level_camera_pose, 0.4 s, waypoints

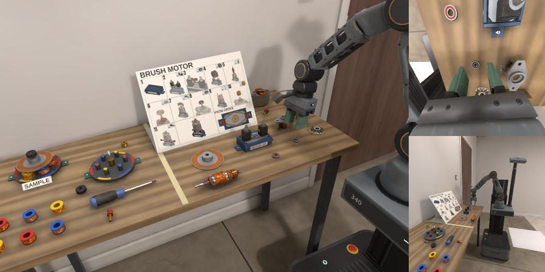R 288 556 889, -17 98 -11, -51 1 86, 40. Base. Camera 634, -3 56 83, 100 6 0
R572639472483598489449501586040 B500500500

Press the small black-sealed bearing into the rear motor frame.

R575643472501600498446502584040
